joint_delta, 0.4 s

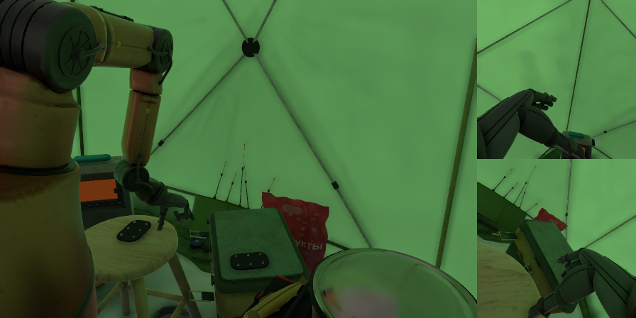R joints 39 76 -4 103 43 -56 9, 322 -434 496, 9 -5 -99, 0 -100 5, 60, tips 13 -11 103, 13 87 105, 5 37 62, -8 33 55. L joints -10 35 -1 130 -14 -61 40, 527 -7 952, 46 -76 -45, -87 -30 -39, 81, tips 13 10 103, 18 -89 104, 3 -89 105, -11 -90 102. Torso joints 12. Camera -533 -167 1024, 82 -45 -36, -48 -88 0

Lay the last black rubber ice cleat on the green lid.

R449571623400730392642499t500500500i500503499m500500500r500500500
